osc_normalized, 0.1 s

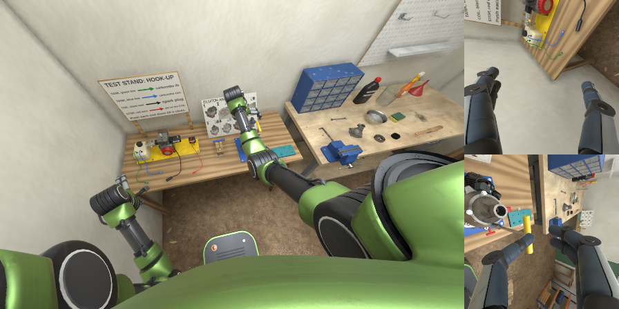R 696 -278 1191, 8 -80 -59, 4 -59 81, 23, tips 0 -20 145, 12 19 146, -12 20 147. L 425 386 1147, 69 33 -65, -58 -28 -76, 126, tips 0 75 145, 12 -74 147, -12 -74 147. Base. Head -12 58. Camera 102 -13 1833, 52 -11 -85, -21 -98 0

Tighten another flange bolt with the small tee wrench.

[-0.021, 0.004, 0.001, 0.002, 0.002, 0.272, 0.64, 0.000, 0.000, 0.000, 0.000, 0.000, 0.000, 0.000, 0.000, 0.000, 0.000, 0.000, 0.000, 0.000, 0.000, 0.000, -1.00, 0.000, 0.000, 0.000, 0.000, 0.000, 0.000, 0.000, 0.000, 0.000, 0.000, 0.000, 0.000, 0.000, 0.000]
